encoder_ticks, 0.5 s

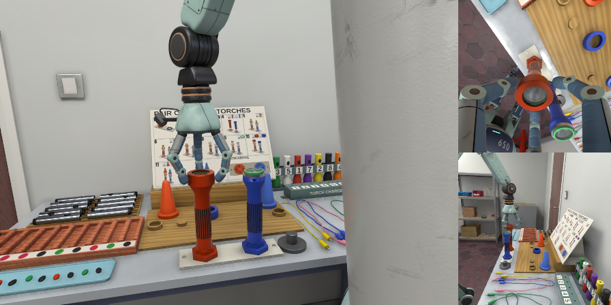R joints -15 21 118 -4 34 95, 395 111 197, 0 -1 -100, 23 -97 1, 64, tips 0 -40 146, 34 20 146, -34 20 147. Torso joints 272. Base. Camera -134 303 351, 88 -43 -19, -45 -89 -3
1874,2282,3385,1999,2438,3134,64,0,-40,146,34,20,146,-34,20,147,272,0,0,2048

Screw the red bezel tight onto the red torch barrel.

1875,2281,3386,2003,2438,2378,65,0,-40,146,34,20,146,-34,20,147,272,0,0,2048
